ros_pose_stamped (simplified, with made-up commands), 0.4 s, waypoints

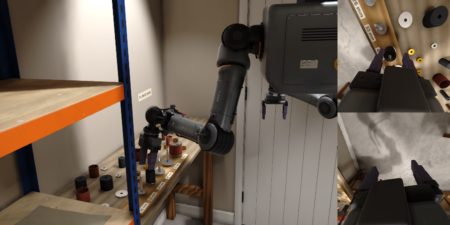R 534 8 180, 0 0 -100, 0 -100 0, 94. L 74 596 111, -17 16 -97, 69 72 0, 54. Base. Camera -1079 329 668, 95 14 -27, 13 -99 -4
right_pose: {position: {x: 0.5343, y: 0.0083, z: 0.1802}, orientation: {x: -1.000, y: 0.000, z: 0.000, w: 0.000}}
right_gripper: {position: 0.0940}
left_pose: {position: {x: 0.0737, y: 0.5963, z: 0.1113}, orientation: {x: -0.370, y: -0.922, z: -0.045, w: 0.108}}
left_gripper: {position: 0.0540}
base: {forward: 0.0000, left: 0.0000, turn_left: 0.000}

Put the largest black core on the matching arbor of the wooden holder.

right_pose: {position: {x: 0.5346, y: 0.0082, z: 0.1805}, orientation: {x: -1.000, y: 0.000, z: 0.000, w: 0.000}}
left_pose: {position: {x: 0.0644, y: 0.7480, z: 0.0901}, orientation: {x: -0.366, y: -0.927, z: -0.029, w: 0.074}}
left_gripper: {position: 0.0700}
base: {forward: 0.0002, left: -0.0002, turn_left: 0.000}
